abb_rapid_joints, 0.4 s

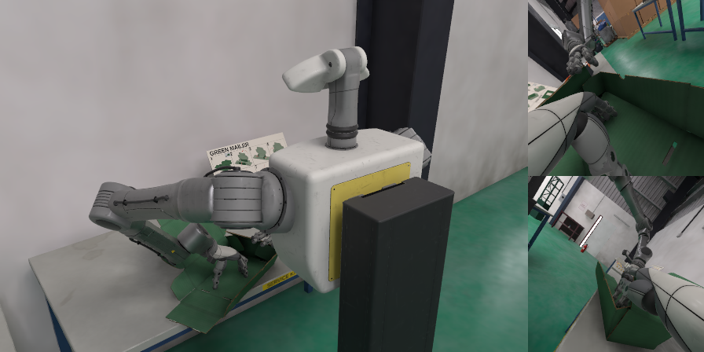R joints 49 54 -94 81 -10 46 51, 515 -140 860, -5 46 -89, -12 88 46, 41, tips 30 104 101, 29 155 105, -2 167 107, -17 161 100. L joints 68 41 -114 86 -39 11 103, 524 50 817, 1 -1 -100, -10 99 -1, 99, tips 9 6 134, 25 -107 136, 4 -111 134, -11 -109 131. Torso joints 834. Base. Camera -629 612 1726, 79 -48 -39, -53 -84 -3
T_ROB_R: MoveAbsJ [49.5,53.8,-94.2,80.6,-10.2,45.6,50.9], vmax, fine, tool0;
T_ROB_R: g_MoveTo 41.0;
T_ROB_R: Set_thumb [30.4,104.2,101.0];
T_ROB_R: Set_index [28.6,155.3,104.6];
T_ROB_R: Set_middle [-2.5,167.4,107.4];
T_ROB_R: Set_ring [-16.8,160.6,100.2];
T_ROB_L: MoveAbsJ [68.4,40.8,-113.9,85.8,-38.9,10.6,102.6], vmax, fine, tool0;
T_ROB_L: g_MoveTo 98.8;
T_ROB_L: Set_thumb [9.4,5.9,133.5];
T_ROB_L: Set_index [24.7,-107.4,135.8];
T_ROB_L: Set_middle [3.9,-111.0,134.2];
T_ROB_L: Set_ring [-11.3,-109.3,131.0];
Set_torso [833.8];
Set_base [0.0,0.0,0.0];

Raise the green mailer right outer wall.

T_ROB_R: MoveAbsJ [51.4,54.1,-96.0,82.0,-12.0,42.4,54.0], vmax, fine, tool0;
T_ROB_R: g_MoveTo 40.3;
T_ROB_R: Set_thumb [30.5,104.2,101.0];
T_ROB_R: Set_middle [2.6,166.1,109.7];
T_ROB_R: Set_ring [-20.4,151.4,110.6];
T_ROB_L: MoveAbsJ [67.9,40.4,-114.1,85.1,-38.8,11.2,102.3], vmax, fine, tool0;
T_ROB_L: g_MoveTo 96.8;
T_ROB_L: Set_thumb [9.4,4.4,133.8];
T_ROB_L: Set_index [24.8,-107.0,135.9];
T_ROB_L: Set_middle [6.6,-108.2,135.7];
T_ROB_L: Set_ring [-11.3,-109.9,131.0];
Set_torso [832.9];
Set_base [-0.1,0.0,0.0];
